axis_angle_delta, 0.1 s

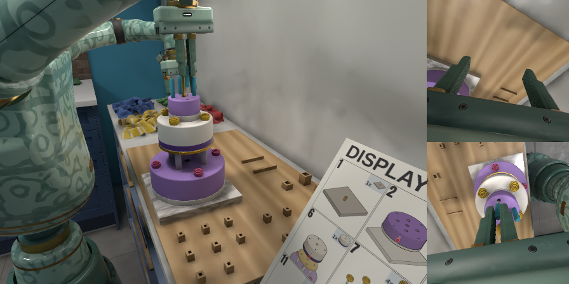R 393 -132 333, 0 -8 -100, -100 -10 1, 9. L 452 195 193, 5 -18 -98, 94 34 -1, 80. Base. Camera 256 -721 431, 29 87 -40, 95 -32 -1

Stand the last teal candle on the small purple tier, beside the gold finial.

right position: 0.0 0.0 -0.7; rotation: 0.94 -0.20 -0.27 0.1; gripper: 0.0
left position: 0.0 0.0 0.0
base: 0.0 0.0 0.0
